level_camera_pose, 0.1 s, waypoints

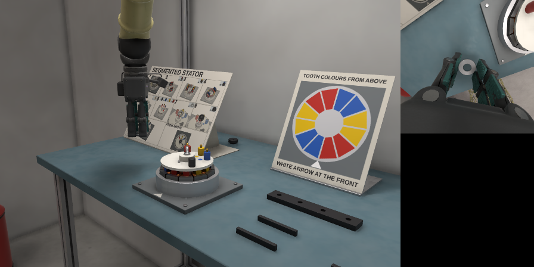R -173 241 965, 0 100 2, 3 2 -100, 35. Base. Camera 368, 0 26 97, 100 0 0
R457560491500600502503502400035 B500500500

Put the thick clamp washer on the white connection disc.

R467559482500600501508501400026
